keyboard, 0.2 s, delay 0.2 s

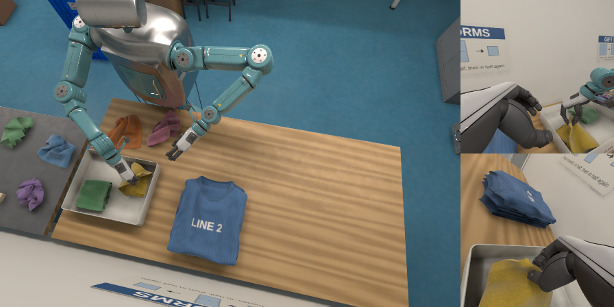R -455 1104 318, 0 100 0, 52 0 -85, 1, tips 18 42 122, 21 57 125, 7 58 126. L -252 948 394, -70 71 -6, 22 30 93, 42, tips 15 -18 124, 21 -75 125, 4 -76 125. Base. Camera 1982, -1 93 37, 100 1 0

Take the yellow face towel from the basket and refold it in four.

R> a1 r3 w1 x1
